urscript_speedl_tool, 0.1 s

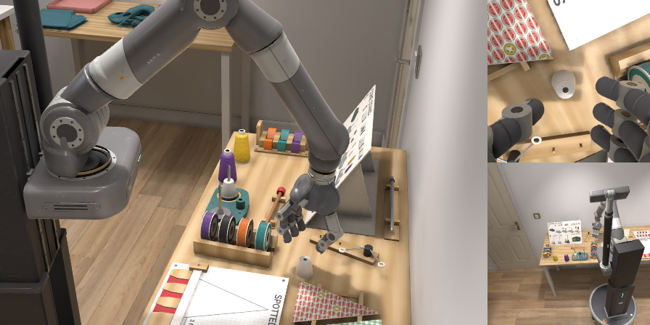R 163 896 1178, -9 99 7, -77 -11 63, 53, tips 0 -39 176, 30 37 178, 0 37 178, -30 38 178. Base. Camera 1010, 1 51 86, 100 -1 0

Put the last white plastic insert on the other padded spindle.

speedl(in_tool([0.004, -0.006, 0.030, 0.00, 0.00, 0.00]), a=5)
rq_move(165)
set_thumb([0.000, 0.000, 0.000])
set_index([0.000, 0.000, 0.000])
set_middle([0.000, 0.000, 0.000])
set_ring([0.000, 0.000, 0.000])
set_base([0.000, 0.000, 0.00])
